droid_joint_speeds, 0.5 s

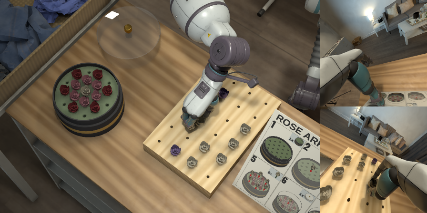R joints 14 89 28 135 57 -86 77, 580 -454 85, 1 0 -100, 84 -54 0, 19, tips 22 31 153, 22 86 154, 9 55 92. L joints 116 8 -42 89 36 -115 47, 831 -53 295, 0 0 -100, -100 0 0, 119, tips 21 13 152, 30 -130 154, 6 -130 154. Torso joints 283. Camera 1224 -335 1441, -43 -16 -89, -30 95 -3

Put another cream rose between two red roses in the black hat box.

[0.01, 0.00, 0.01, 0.00, 0.01, -0.01, 0.00, 0.88, -0.001, 0.002, 0.000, 0.000, -0.006, 0.000, 0.000, 0.000, 0.000, 0.00, 0.00, 0.00, 0.00, 0.00, 0.00, 0.00, 0.00, 0.000, 0.000, 0.000, 0.000, 0.000, 0.000, 0.000, 0.000, 0.000, 0.000]
